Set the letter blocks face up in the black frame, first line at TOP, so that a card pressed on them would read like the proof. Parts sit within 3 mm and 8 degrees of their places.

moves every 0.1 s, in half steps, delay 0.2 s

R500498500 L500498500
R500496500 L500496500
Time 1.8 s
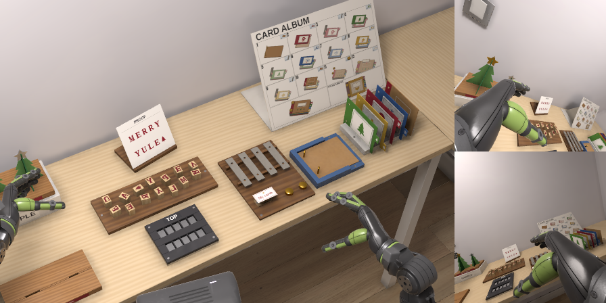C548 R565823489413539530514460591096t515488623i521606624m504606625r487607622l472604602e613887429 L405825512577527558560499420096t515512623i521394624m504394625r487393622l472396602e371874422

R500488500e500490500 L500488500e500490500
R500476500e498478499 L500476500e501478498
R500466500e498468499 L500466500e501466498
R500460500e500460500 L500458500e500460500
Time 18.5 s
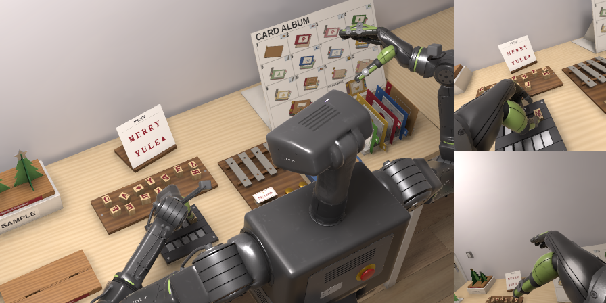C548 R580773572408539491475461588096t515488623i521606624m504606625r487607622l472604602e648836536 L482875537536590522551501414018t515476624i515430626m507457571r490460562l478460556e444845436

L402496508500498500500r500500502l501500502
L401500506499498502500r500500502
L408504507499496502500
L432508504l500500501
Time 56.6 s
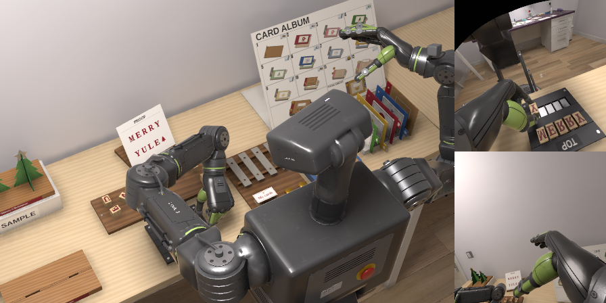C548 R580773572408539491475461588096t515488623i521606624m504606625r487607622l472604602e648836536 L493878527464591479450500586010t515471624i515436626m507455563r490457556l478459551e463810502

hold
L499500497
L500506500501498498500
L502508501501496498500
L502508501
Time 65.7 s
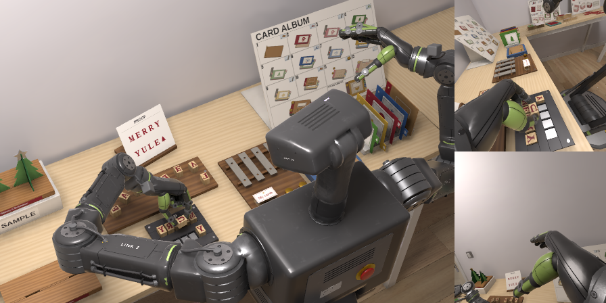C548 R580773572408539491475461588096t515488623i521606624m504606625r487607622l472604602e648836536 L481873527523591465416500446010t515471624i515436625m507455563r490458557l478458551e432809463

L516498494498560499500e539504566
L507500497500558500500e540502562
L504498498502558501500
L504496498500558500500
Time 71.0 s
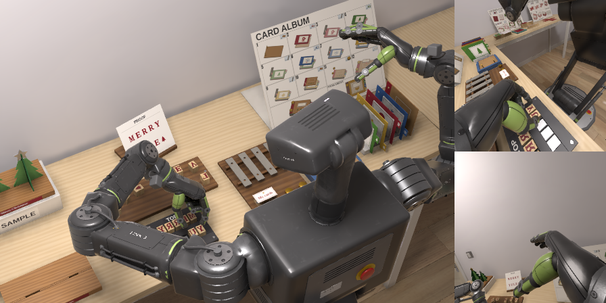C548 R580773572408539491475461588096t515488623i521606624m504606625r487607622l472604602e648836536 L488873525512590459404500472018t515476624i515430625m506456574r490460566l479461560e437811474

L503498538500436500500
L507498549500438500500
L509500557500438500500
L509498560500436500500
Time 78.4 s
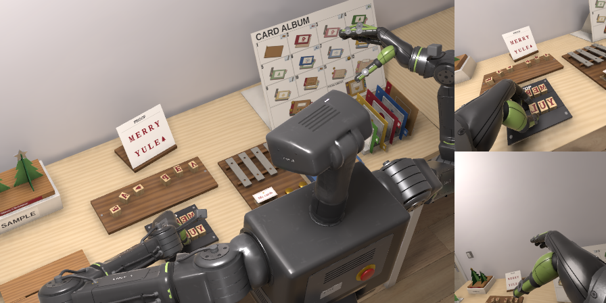C548 R580773571408539491475461588096t515488623i521606624m504606625r487607622l472604602e648836536 L482882520537591521549500413011t515471624i515436625m507455563r490458556l478458551e428815433

hold
Lt500490497i501509497r500499499
L498498499t500495499i501504499
L499496497t500501500i500499500r500501500
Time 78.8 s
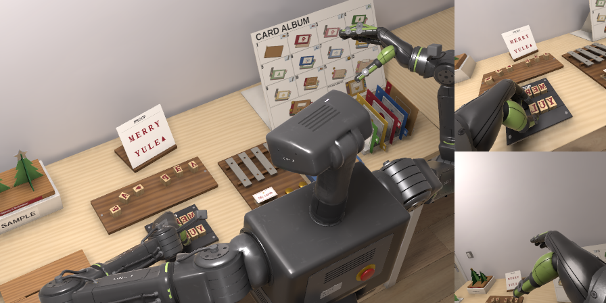C548 R580773571408539491475461588096t515488623i521606624m504606625r487607622l472604602e648836536 L482883520537590521549500413011t515471624i515436625m507455563r490458556l478458551e428815433

L499494497t500503500i500498500r500501500
L500492500t500503500i500497500
L500488500
L501478498m500501502r500500502l500501501
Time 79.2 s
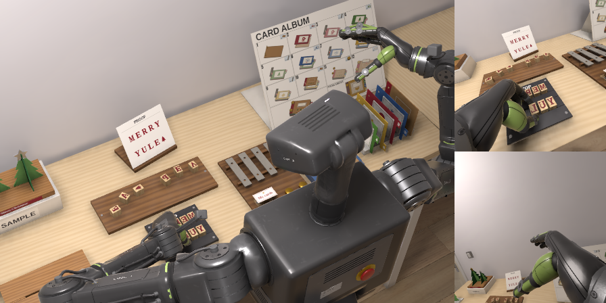C548 R580773571408539491475461588096t515488623i521606624m504606625r487607622l472604602e648836536 L482882520537591521549500413013t515473624i515434625m507455563r490458556l478458551e428815433

L500470500t500501500i500499500m500501506r500503503l500501504
L499468512i500499500r500501506l500501503
L496470531m500500506r500501504l501501505
L493476563m500500502r500500503
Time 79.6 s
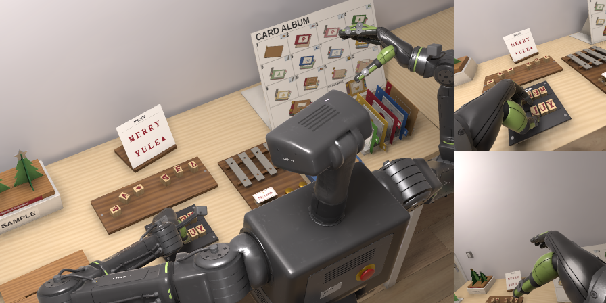C548 R580773571408539491475461588096t515488623i521606624m504606625r487607622l472604602e648836536 L482878521537590521549500413016t515475624i515432625m507456565r490459558l478459553e428813433

L492484589499502497500m500500502r500500502l501501504e502492574
L491490601m500500502r500500502e508494583
L490496602501500498500r500500502e513496582
L489498600m500500502r500500502l500500501
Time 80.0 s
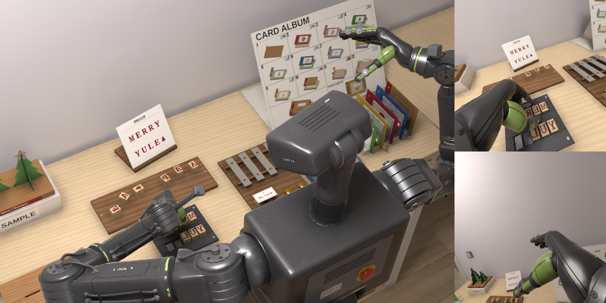C548 R580773571408539491475461588096t515488623i521606624m504606625r487607622l472604602e648836536 L480873534538590521549499413016t515475624i515431625m507456570r490460563l479461558e428812443

L488498599m500500502r500500502
L489500600501500498500
L490504595m500500502e531496575
L493508570
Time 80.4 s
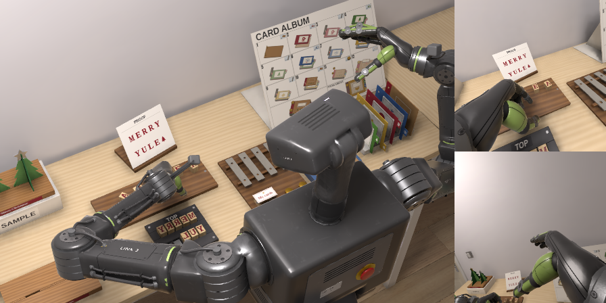C548 R580773572408539491475461588096t515488623i521606624m504606625r487607622l472604602e648836536 L478873557539590521549499413016t515475624i515431625m507456573r490460565l479461559e431811461

L496512541
L496508517
hold
hold
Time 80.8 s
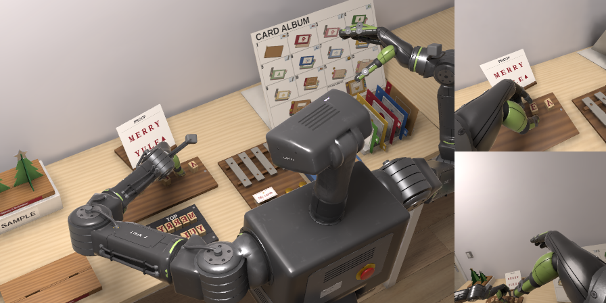C548 R580773572408539491475461588096t515488623i521606624m504606625r487607622l472604602e648836536 L476875573540590520548499412016t515475624i515431625m507457574r490460566l479461560e437811474

hold
L498502503
L494506508503500499500
L494510508
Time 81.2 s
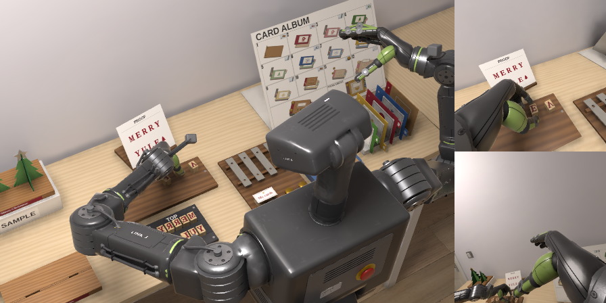C548 R580773571408539491475461588096t515488623i521606624m504606625r487607622l472604602e648836536 L476876574539589521549499413016t515475624i515431625m507457574r490460566l479461560e437811474

L495512504
L497514501
L498514499
L499514497
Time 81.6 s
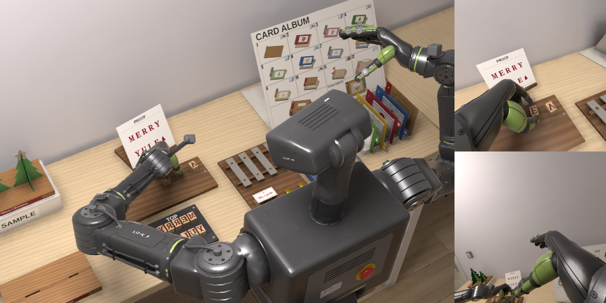C548 R580773572408539491475461588096t515488623i521606624m504606625r487607622l472604602e648836536 L475878576540589522548500412016t515475624i515431625m507457574r490460566l479461560e439813476

L499510497500500500500t500496500i500504500
L499506497
Li500504500
Lt500497500i500504500
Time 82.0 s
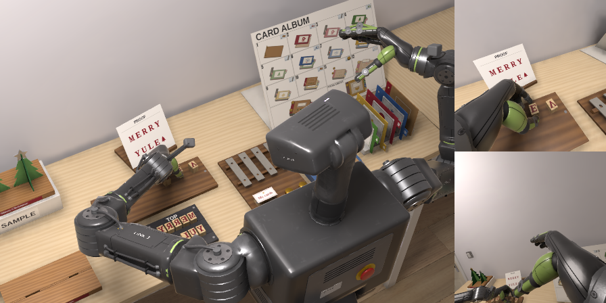C548 R580773572408539491475461588096t515488623i521606624m504606625r487607622l472604602e648836536 L475881576540589522548500413015t515475624i515432625m507457574r490460566l479461560e439815476

Lt500498500i500502500
Lt500494498i501507498m500500498r500499498l500500498
Lt501489497i502511497m500500497r500500497
Lm500500497r500500497l501500497
L499496497t501488497i501511497m500500497r500500497
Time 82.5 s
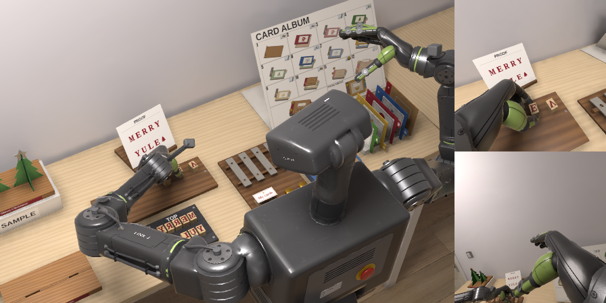C548 R580773572408539491475461588096t515488623i521606624m504606625r487607622l472604602e648836536 L475882576540589522548500413011t515472624i515435625m507456574r490460565l479461559e439815476

L499488497m500500497r500500497l501499497
L498478499m500500497r500500497
L498468499m500500497r500500497l500500498
L499462497500502500500m500500497r500500497l500500498e493474500
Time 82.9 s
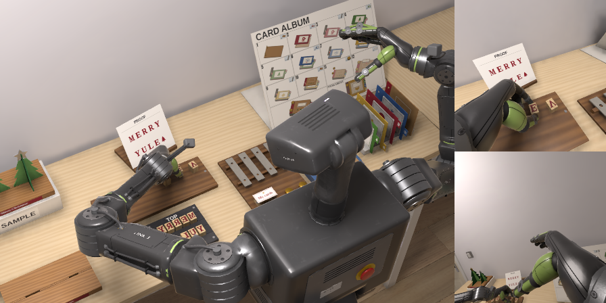C548 R580773572408539491475461588096t515488623i521606624m504606625r487607622l472604602e648836536 L475881576540589522548500413010t515471624i515436625m507456570r490460562l479460556e439815476

L500468490500508500500e491472499
L499478480500518500500m500500497r500499498l500499498e486472488
L502488470500532500500e484468484
L502492462500542500500
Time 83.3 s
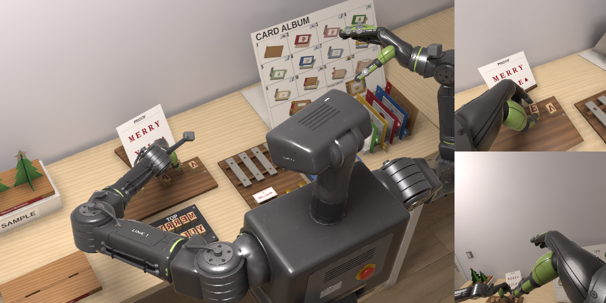C548 R580773572408539491475461588096t515488623i521606624m504606625r487607622l472604602e648836536 L475874575540589521546500411010t515471624i515436625m507456566r491460558l479460553e437810475

L499494456500546500500m500499498r499499499l500499499
L498494450500546500500
L502496445501546498500e487534462
L504498437501552498500r500498499e491552457
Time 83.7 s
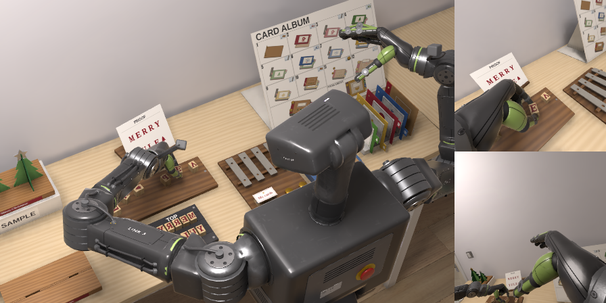C548 R580773572408539491475461588096t515488623i521606624m504606625r487607622l472604602e648836536 L475873567544589508519500402010t515471624i515436625m507456564r490459557l479459552e434803471

L503498429501558498500
L504498427501560498500
L504498427500562500500
L504498427500562500500
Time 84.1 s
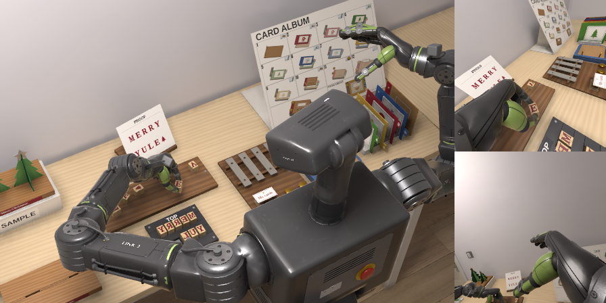C548 R580773572408539491475461588096t515488623i521606624m504606625r487607622l472604602e648836536 L476872554544589492481500402010t515471624i515436625m507455563r490457556l478458551e432811463

L504498427500560500500
L505500426500560500500e501500503
L505500426499562502500e502496508
L506500431499562502500e504498515
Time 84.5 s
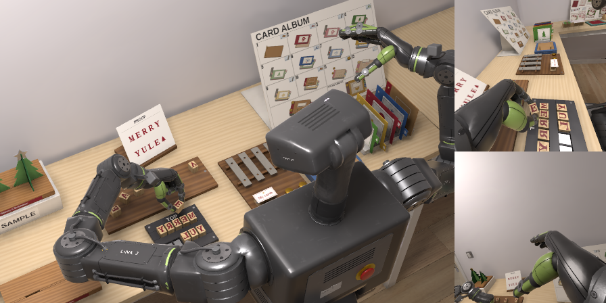C548 R580773572408539491475461588096t515488623i521606624m504606625r487607622l472604602e648836536 L477872537536589474440501420010t515471624i515436625m507455563r490457556l478458551e432814460

L507498441497560501500e508502523
L505498457497560501500e514500536
L505500472500560500500e519498547
L506500485500562500500
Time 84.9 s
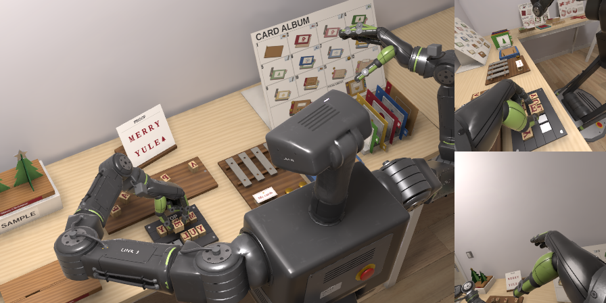C548 R580773571408539491475461588096t515488623i521606624m504606625r487607622l472604602e648836536 L478872522521589461411501455010t515471624i515436625m507455563r490457556l478458551e432814462

L505498496499560502500e532494566
L506498499499560502500
L506498499501560503500
L505498496502560501500e532488552
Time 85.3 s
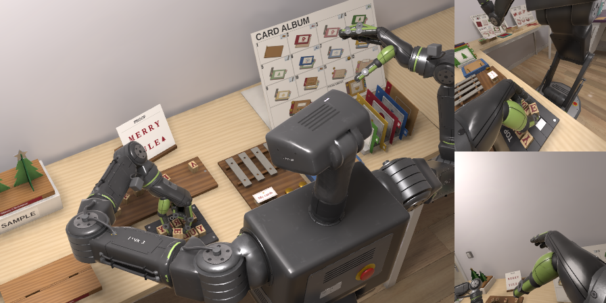C548 R580773572408539491475461588096t515488623i521606624m504606625r487607622l472604602e648836536 L478872519501590456400501499010t515471624i515436625m507455563r490457556l478458551e437813473

L503498495500558500500
L502498497500558500500
L505500496500560500500e532480542
L506502495500560500500e533460547
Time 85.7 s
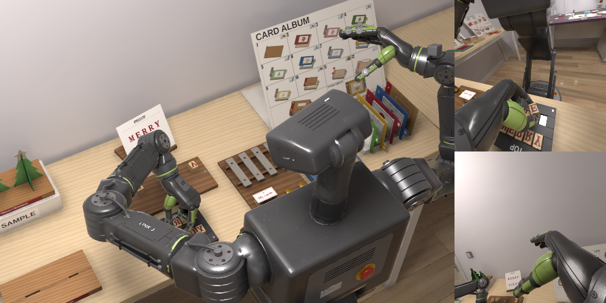C548 R580773572408539491475461588096t515488623i521606624m504606625r487607622l472604602e648836536 L478872519481590460410501543010t515471624i515436625m507455563r490457556l478458551e444811484

L503502495501558503500e530456541
L502508494502544501500
L501514496500528500500
L501518496498514499500
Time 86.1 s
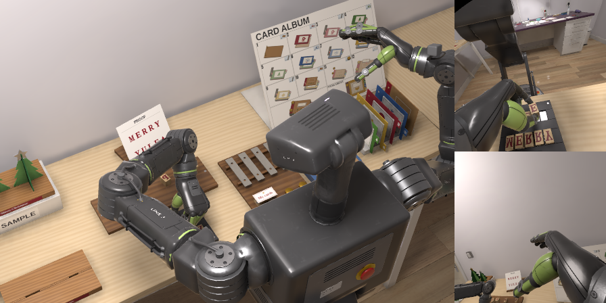C548 R580773572408539491475461588096t515488623i521606624m504606625r487607622l472604602e648836536 L479873519465590473439500579010t515471624i515436625m507455563r490457556l478458551e451805493

L499520497
L498518499
L499516497e507504505
hold
